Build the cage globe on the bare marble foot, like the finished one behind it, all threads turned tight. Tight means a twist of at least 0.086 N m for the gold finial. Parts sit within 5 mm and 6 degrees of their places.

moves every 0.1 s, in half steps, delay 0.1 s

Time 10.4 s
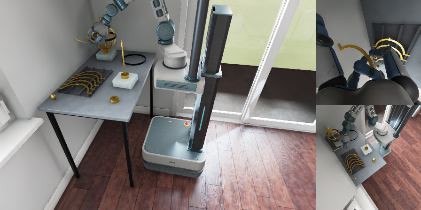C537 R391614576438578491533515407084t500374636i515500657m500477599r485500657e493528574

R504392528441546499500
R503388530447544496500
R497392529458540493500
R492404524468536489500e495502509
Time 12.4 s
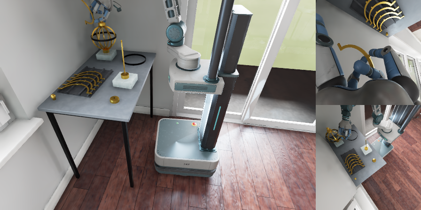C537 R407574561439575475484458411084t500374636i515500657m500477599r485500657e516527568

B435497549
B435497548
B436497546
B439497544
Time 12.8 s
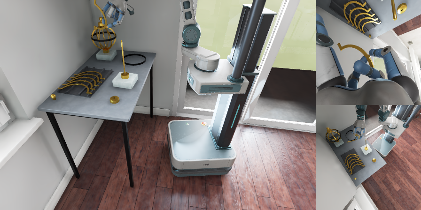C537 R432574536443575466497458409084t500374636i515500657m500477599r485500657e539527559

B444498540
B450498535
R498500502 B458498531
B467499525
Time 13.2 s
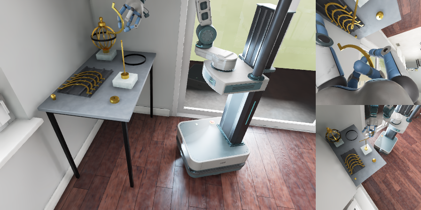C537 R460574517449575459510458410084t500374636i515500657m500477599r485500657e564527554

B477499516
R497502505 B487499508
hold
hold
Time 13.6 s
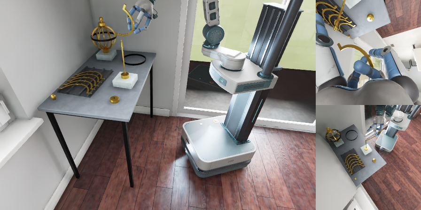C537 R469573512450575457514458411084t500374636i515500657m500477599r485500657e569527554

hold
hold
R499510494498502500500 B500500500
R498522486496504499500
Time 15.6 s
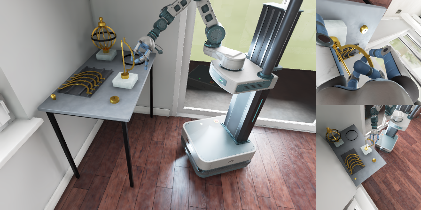C537 R468619517443559443459419457084t500374636i515500657m500477599r485500657e556534561

hold
R494504503
R491512506
R489518508
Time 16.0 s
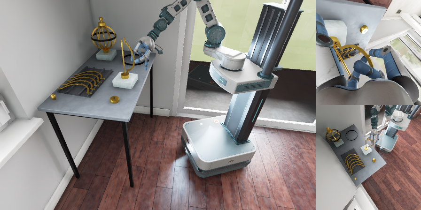C537 R468619517443559443459419457084t500374636i515500657m500477599r485500657e556534561

R491520508
R495518505
R498516502
hold
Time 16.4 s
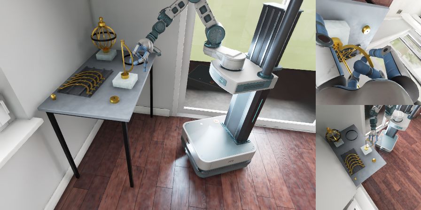C537 R466623518443559443460419457084t500374636i515500657m500477599r485500657e552537562

R500502500
hold
hold
R500508500502500500500
R500514500502498500500
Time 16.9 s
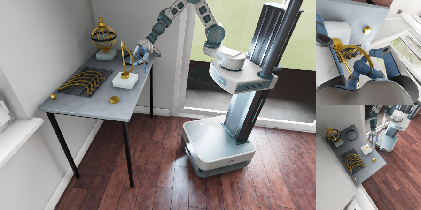C537 R466624518443559443459419457084t500374636i515500657m500477599r485500657e552537562

R500516500
R500514502
R500508502
hold
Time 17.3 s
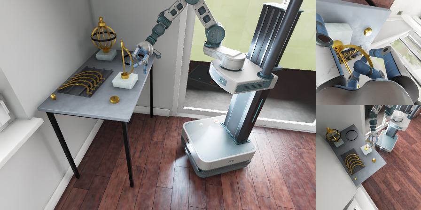C537 R465627518443560443460420456084t500374636i515500657m500477599r485500657e550539562

hold
Ri507500500r493500500
R500500500502498500500
hold
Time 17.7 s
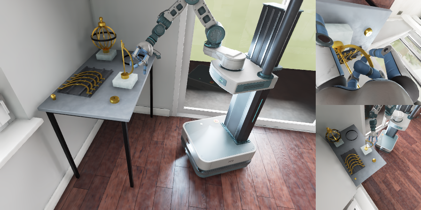C537 R466628518443560443460420456084t500374636i517500656m500477599r483500656e550539562

R500500498500500500500i506500500r494500500
Ri502500500r498500500
Ri500500501r500500501
hold
hold
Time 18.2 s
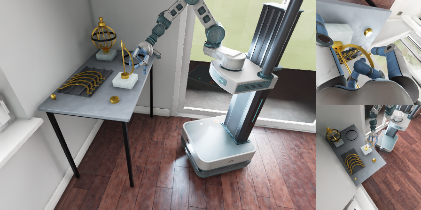C537 R465628518444560443460420455084t500374636i523500657m500477599r477500657e550539562

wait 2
R509492507
R520484513
R532470509
R542458497
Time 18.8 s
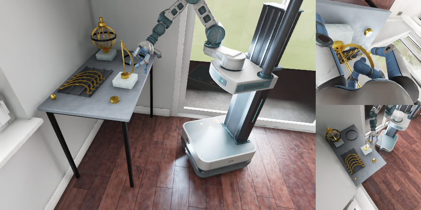C537 R467626520444560443460420455084t500374636i522500658m500477599r478500658e552537563

R562454492
R578454493
R577462498
R561474500
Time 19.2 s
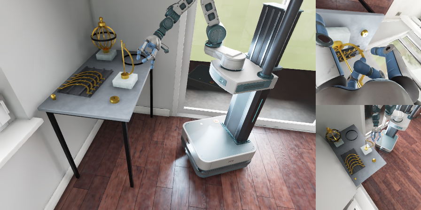C537 R482616519443560443460420455084t500374636i522500658m500477599r478500658e570528563

R534488499
R512496500
hold
hold
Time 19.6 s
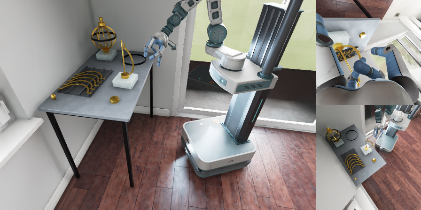C537 R488613519443560443460420455084t500374636i522500658m500477599r478500658e575527563

hold
B506500494
B516500484
B526499471
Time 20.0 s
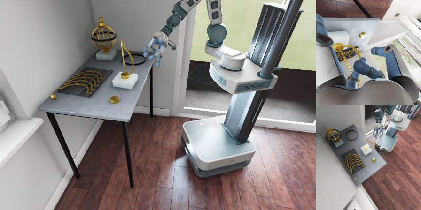C537 R487613521443560444460420456084t500374636i522500658m500477599r478500658e573527563

R496502501 B536499461
B545498453
B553497445
R498502502 B558497438
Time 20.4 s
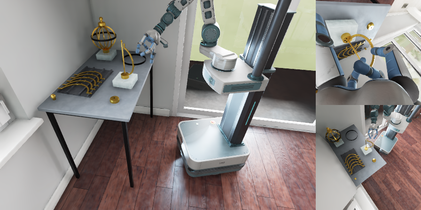C537 R472613534437560450455420460084t500374636i522500658m500477599r478500658e564527566

B562496436
B564496433
B565496433
B563496435
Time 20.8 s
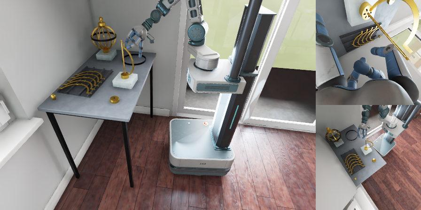C537 R449613562428560464448420470084t500374636i522500658m500477599r478500658e545527576

B559496438
B554497444
B547498453
B538498461
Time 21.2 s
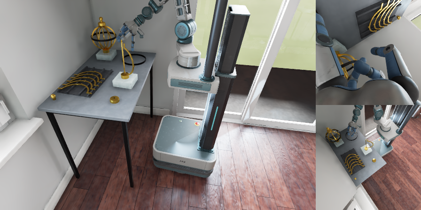C537 R431613596423560480443420482084t500374636i522500658m500477599r478500658e527527590

R502498498 B529499469
B518499481
B508499493
R501498496
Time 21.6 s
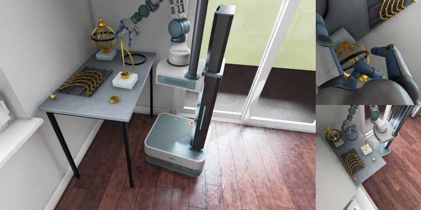C537 R426614610421560486441420487084t500374636i522500658m500477599r478500658e522527595

hold
hold
hold
R497490496506496499500 B500500500
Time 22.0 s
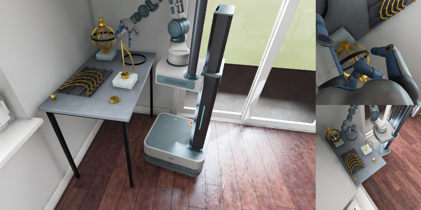C537 R426613609421560486441420487084t500374636i522500658m500477599r478500658e522527595

R494480489514488498500
R485478472526480496500
R475486455536472494500
R464496441546464495500
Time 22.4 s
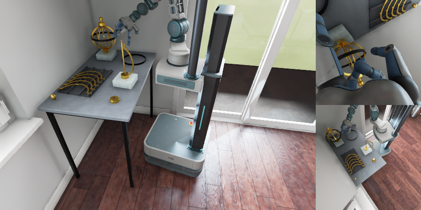C537 R424610606423562486442423474084t500374636i522500658m500477599r478500658e523526591

R458506430554456493500
R458516426560450492500
R458520430562446492500
R459524436564444492500
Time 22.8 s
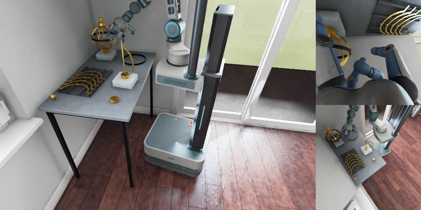C537 R417612592430570488455443431084t500374636i522500658m500477599r478500658e519525585

R462526441564442492500
R463530447562440492500
R462532453562440492500
R462534455562438494500
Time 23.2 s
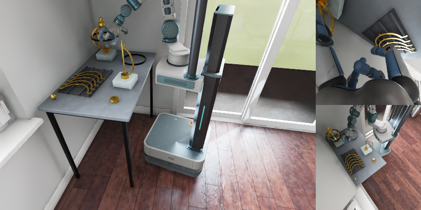C537 R409617580438578494491485402084t500374636i522500658m500477599r478500658e509525580

R461536458562438494500
R462540466560438492500
R461544470560436492500
R459550472560436492500
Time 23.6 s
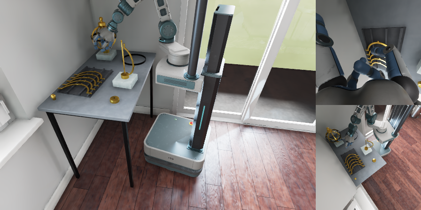C537 R401625571442582502536528411084t500374636i522500658m500477599r478500658e495528574

R459556472558438495500
R460566476556442495500
R465574483552448494500
R474576488538460496500
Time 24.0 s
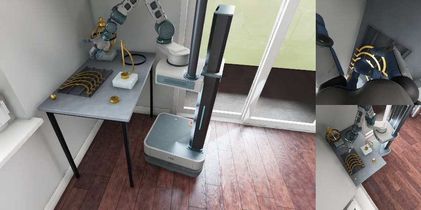C537 R392637565443581510570555454084t500374636i522500658m500477599r478500658e480533566

R487574494522476498500
R496562501510490500500
R500546502e477528494
R500524502e494518501
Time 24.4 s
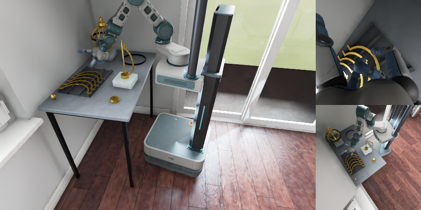C537 R389652564442580515578560481084t500374636i522500658m500477599r478500658e467542560

Re500506502
hold
hold
hold
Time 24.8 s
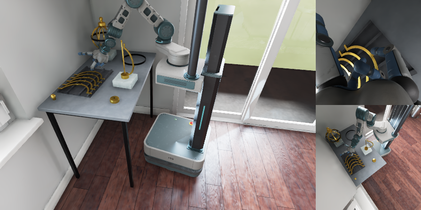C537 R389656564442580515578560481084t500374636i522500658m500477599r478500658e466544560

R500516500
R500534500
R498542500498498500500
R500536500
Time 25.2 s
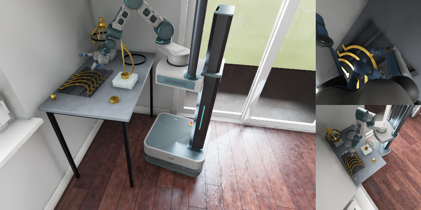C537 R389659564442580515578560481084t500374636i522500658m500477599r478500658e464546559

R500520500
R500506498
hold
hold
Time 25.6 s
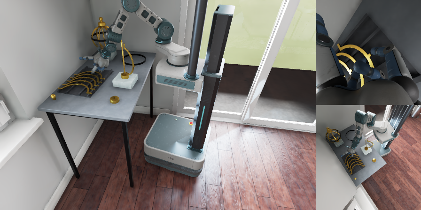C537 R388664564441580513578560481084t500374636i522500658m500477599r478500658e461549559

Ri490500498r510500498
Ri488500496r512500496
Ri488500496r512500496
Ri487500495r513500495
Ri487500494r514500493
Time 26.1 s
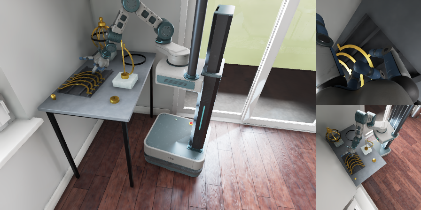C537 R388664564442580513578560481084t500374636i516500657m500477599r484500657e461549559

hold
Ri487500493
Rr513500493
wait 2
R500490500
R500478500
R500462500
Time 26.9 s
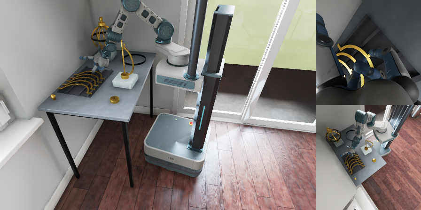C537 R388662564442580514578560481084t500374636i516500657m500477599r485500657e463548560

R500454500
R500454500
R500462500
R500478500
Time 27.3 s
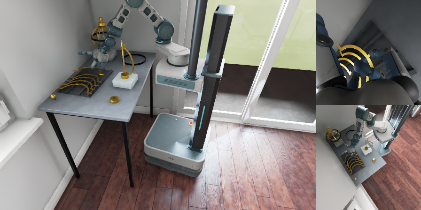C537 R388654564441580513578560481084t500374636i516500657m500477599r485500657e467543561

hold
hold
hold
R508494501493504497500
R519490503487510494500
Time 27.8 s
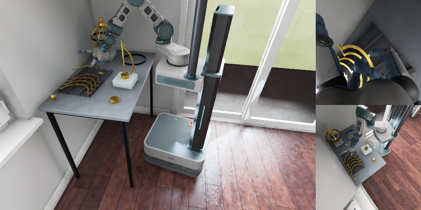C537 R389652564442580513578560481084t500374636i516500657m500477599r485500657e468542561

R537484506480514489500
R555478503473518486500
R576470504465522483500
R592464503460526478500
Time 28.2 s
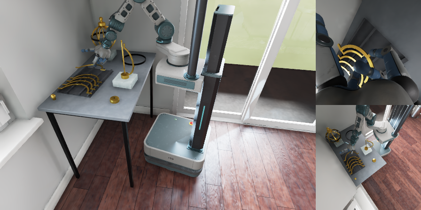C537 R398648564450586506579549463084t500374636i516500657m500477599r485500657e478535568

R602460502455528473500
R603458500452528469500
R605456497452530467500
R604454491452530465500
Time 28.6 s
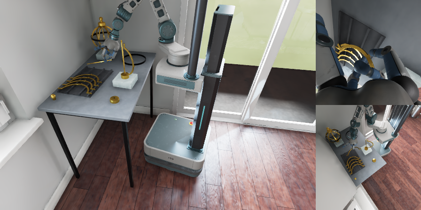C537 R417641565464593489576522439084t500374636i516500657m500477599r485500657e491530576

R601454486452528463500
R599456484451526461500
R596456478451524457500
R595456471452522455500
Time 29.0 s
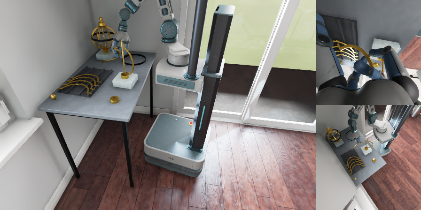C537 R439632562483592463561480423084t500374636i516500657m500477599r485500657e504527583

R594456465454520453500
R594458456456516452500
R591462451460510456500
R587468448465506459500
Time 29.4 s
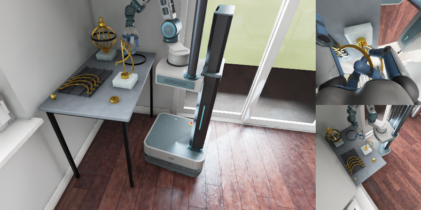C537 R459622554504578437536440428084t500374636i516500657m500477599r485500657e506527588

R571478450474502466500
R550490456482498475500
R515504469490498485500
R487514484
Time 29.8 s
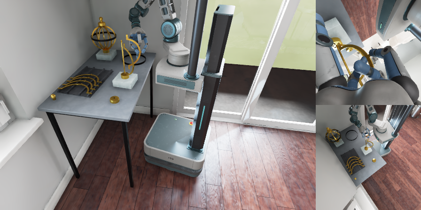C537 R475617543520561424516421441084t500374636i516500657m500477599r485500657e503529591

hold
R494504499
hold
hold
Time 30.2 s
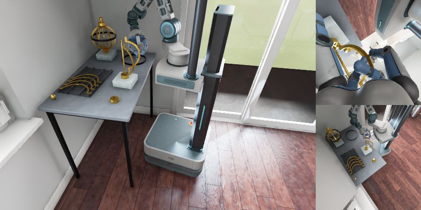C537 R473619542521560423515420442084t500374636i516500657m500477599r485500657e500529591

hold
R493502497
R487506494
R483514493
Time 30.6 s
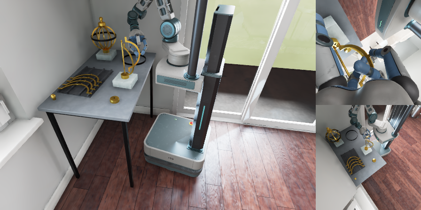C537 R473619542521560423515420442084t500374636i516500657m500477599r485500657e499530591

R485520494
R489520496
R496516499
R498508500
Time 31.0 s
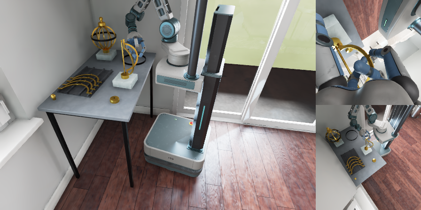C537 R470622540521560423515420442084t500374636i516500657m500477599r485500657e494531591

R500502500
hold
hold
R500508502498500502500
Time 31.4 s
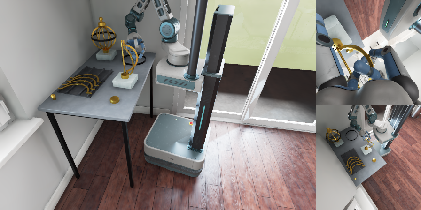C537 R469624540521560423515420442084t500374636i516500657m500477599r485500657e494532591

R501516504
R503518504496500503500
R502516502
hold
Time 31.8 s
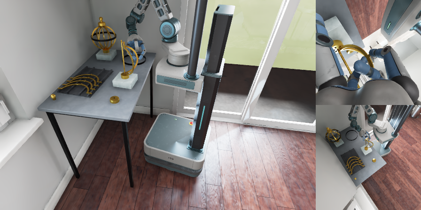C537 R470627541520559422517419443084t500374636i516500657m500477599r485500657e492533593

hold
R500500500
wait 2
Ri507500500r493500500
hold
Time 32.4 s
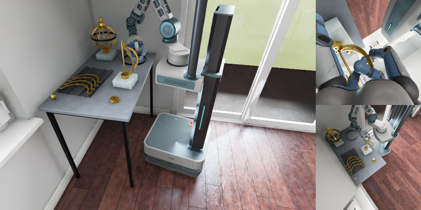C537 R470627541520559422517419443084t500374636i516500657m500477599r485500657e491534594

hold
Ri506500500r494500500
Ri502500500r498500500
Ri500500501r500500501
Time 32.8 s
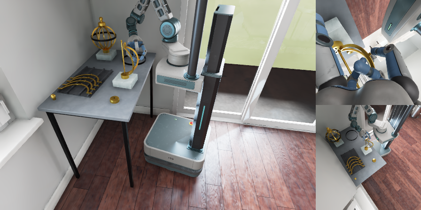C537 R470627541520559422517419443084t500374636i522500657m500477599r478500657e491534593

hold
hold
Ri499500500
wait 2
R498494511
R499486520
R507476529
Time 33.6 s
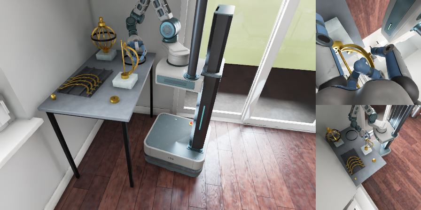C537 R469627542520559422517420443084t500374636i522500657m500477599r478500658e493533594

R513466530500498502500
R502464526505494505500
R479470520512490510500
R436492508522482521500
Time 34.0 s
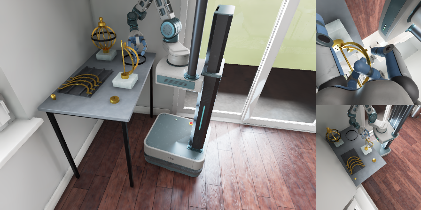C537 R471621548520561423519421442084t500374636i522500657m500477599r478500658e498531594

R400514498529476530500
R385528492534472535500
R385534492538470536500
R388534496541470538500
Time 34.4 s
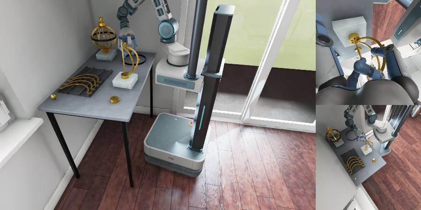C537 R453622549517578440543439434084t500374636i522500657m500477599r478500658e493530587

R388536498541470540500
R391538499541470540500
R393538501541470542500
R393536503541470542500
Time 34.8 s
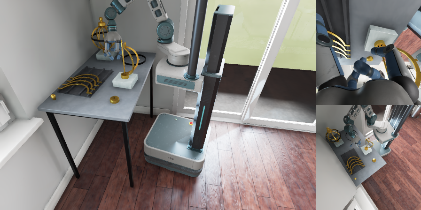C537 R429630548504594466571473435084t500374636i522500657m500477599r478500658e485531577

R396536507543470542500e471516456
R394536511543470542500
R395534515543468542500
R399536514541470542500
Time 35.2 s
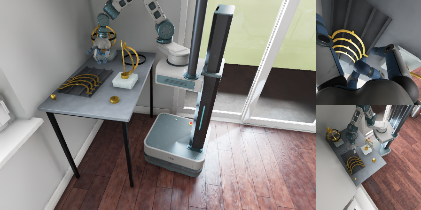C537 R403639550477597494587518454084t500374636i522500657m500477599r478500658e475536565

R409540515539472538500
R439550512531480529500
R466558505522486521500
R486554504
